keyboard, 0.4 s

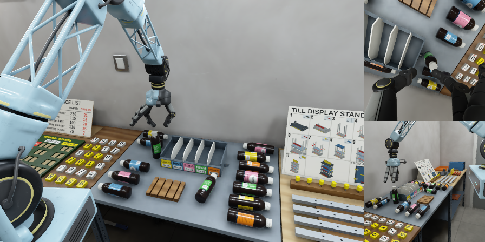R -138 519 976, -7 100 0, -100 -7 -4, 35, tips 0 -30 176, 30 124 157, 0 28 178, -30 125 157. Base. Camera 717, -3 47 88, 100 6 0

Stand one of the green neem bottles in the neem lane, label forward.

> a25 f17 w3 q7
